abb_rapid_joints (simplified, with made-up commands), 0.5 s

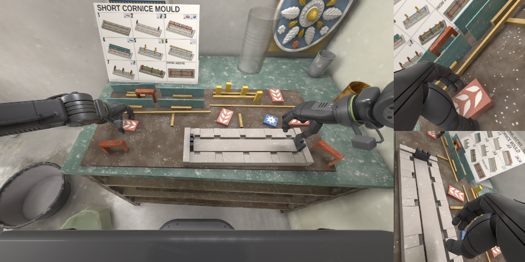R joints 115 95 -112 138 91 -56 -1, 368 -260 881, 0 0 -100, 71 71 0, 22, tips 13 22 104, 19 56 105, 5 57 105, -9 34 55, -18 33 50. L joints 102 68 -124 123 45 -47 65, 476 253 772, -1 1 -100, -98 17 1, 55, tips 13 -5 105, 20 -73 105, 5 -73 105, -8 -33 56, -17 -33 50. Torso joints 591. Base. Head 0 56. Camera 123 0 1249, 56 0 -83, 0 -100 0
T_ROB_R: MoveAbsJ [115.0,94.7,-112.3,138.2,91.1,-56.0,-1.2], v10, fine, tool0;
T_ROB_R: g_MoveTo 21.8;
T_ROB_R: Set_thumb [12.5,22.1,104.2];
T_ROB_R: Set_index [19.4,56.2,104.9];
T_ROB_R: Set_middle [5.3,56.8,105.4];
T_ROB_R: Set_ring [-8.7,34.2,55.4];
T_ROB_R: Set_little [-18.2,32.9,49.7];
T_ROB_L: MoveAbsJ [101.7,68.4,-124.1,123.2,44.6,-46.8,65.3], v10, fine, tool0;
T_ROB_L: g_MoveTo 55.0;
T_ROB_L: Set_thumb [12.7,-5.3,104.9];
T_ROB_L: Set_index [20.0,-73.0,105.4];
T_ROB_L: Set_middle [5.3,-73.0,105.1];
T_ROB_L: Set_ring [-8.1,-33.4,55.7];
T_ROB_L: Set_little [-17.5,-32.9,50.3];
Set_torso [590.8];
Set_base [0.0,0.0,0.0];
Set_head [0.0,56.1];

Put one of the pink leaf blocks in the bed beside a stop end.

T_ROB_R: g_MoveTo 22.4;
T_ROB_R: Set_thumb [12.5,22.2,104.2];
T_ROB_R: Set_index [19.5,56.2,104.9];
T_ROB_R: Set_middle [5.2,56.0,105.4];
T_ROB_R: Set_ring [-8.8,33.8,54.5];
T_ROB_R: Set_little [-17.4,33.0,49.0];
T_ROB_L: MoveAbsJ [100.8,68.2,-124.2,123.0,43.5,-46.4,66.0], v20, fine, tool0;
T_ROB_L: g_MoveTo 47.4;
T_ROB_L: Set_thumb [12.7,-8.3,105.0];
T_ROB_L: Set_index [20.0,-67.7,105.4];
T_ROB_L: Set_middle [5.3,-67.8,105.1];
T_ROB_L: Set_ring [-8.9,-33.4,55.1];
T_ROB_L: Set_little [-17.7,-32.9,50.0];
Set_base [-0.2,0.0,0.0];
